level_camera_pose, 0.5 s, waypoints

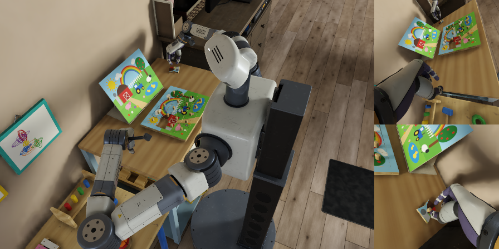R -128 1052 1452, -4 100 -1, -96 -4 -26, 8, tips 15 30 125, 16 64 125, 6 43 74, -10 40 66, -21 39 60. L -269 955 749, 0 100 4, 8 4 -100, 8, tips 15 -30 124, 15 -63 125, 7 -43 74, -10 -40 66, -21 -39 60. Base. Camera 1108, -4 74 67, 100 5 0
R468763613496600499404496474008t500500500i500500500m500500500r500500500l500500500 L433739437500600504508504400008t500500500i500500500m500500500r500500500l500500500 B500500500

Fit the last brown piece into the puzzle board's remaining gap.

R468770613496600499404496474001t500506500i500496500r500500499l500499500 Li500501500r500500499
